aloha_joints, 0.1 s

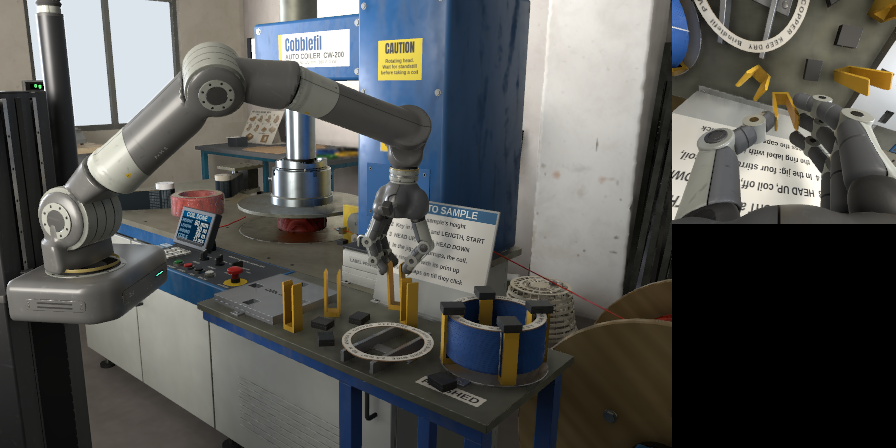R joints 13 46 46 78 -55 86 -151, 664 171 123, -5 3 -100, -94 33 6, 28, tips 0 -23 175, 30 20 176, 0 28 179, -30 20 176. Torso joints 664. Base. Camera 712 -1057 496, -14 96 -23, 99 14 -1
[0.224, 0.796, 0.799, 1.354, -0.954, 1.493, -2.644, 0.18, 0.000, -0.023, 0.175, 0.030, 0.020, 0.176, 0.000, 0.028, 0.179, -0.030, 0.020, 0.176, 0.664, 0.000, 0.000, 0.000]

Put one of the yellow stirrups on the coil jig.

[0.239, 0.744, 0.808, 1.389, -0.909, 1.484, -2.534, 0.09, 0.000, -0.018, 0.173, 0.030, 0.019, 0.176, 0.000, 0.017, 0.176, -0.030, 0.019, 0.176, 0.664, 0.000, 0.000, 0.000]
